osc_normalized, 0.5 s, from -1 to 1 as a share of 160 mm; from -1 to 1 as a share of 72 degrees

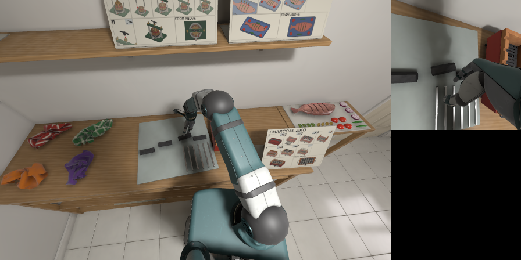R 541 305 148, -54 24 -81, 75 -30 -59, 28, tips 16 15 125, 16 72 125, 6 44 73. Base. Head 7 55. Camera 12 182 953, 57 7 -82, 12 -99 0

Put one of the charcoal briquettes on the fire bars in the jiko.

[-0.150, 0.746, -0.278, 0.020, -0.066, 0.398, 0.44, -0.005, 0.009, 0.002, -0.006, 0.027, 0.001, 0.000, -0.002, 0.007, 0.000, 0.000, 0.000, 0.000, 0.000]
